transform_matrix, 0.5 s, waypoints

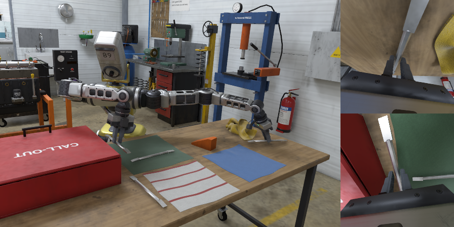R 399 118 86, 13 -14 -98, -66 73 -19, 19. L 56 868 30, -14 43 -89, -95 -31 0, 18. Base. Camera 1539 465 573, -95 -9 -28, -11 99 5
right matrix: -0.744 -0.656 0.126 0.399 -0.668 0.731 -0.140 0.118 0.000 -0.188 -0.982 0.086; gripper: 0.019
left matrix: 0.273 -0.952 -0.140 0.056 -0.849 -0.307 0.431 0.868 -0.453 0.001 -0.891 0.030; gripper: 0.018
base: 0.000 0.000 0.000

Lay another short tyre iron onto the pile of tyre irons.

right matrix: -0.912 -0.401 0.089 0.384 -0.410 0.903 -0.131 0.145 -0.028 -0.156 -0.987 0.079; gripper: 0.000
left matrix: 0.180 -0.980 -0.091 0.071 -0.873 -0.201 0.445 0.828 -0.454 0.000 -0.891 0.095; gripper: 0.000
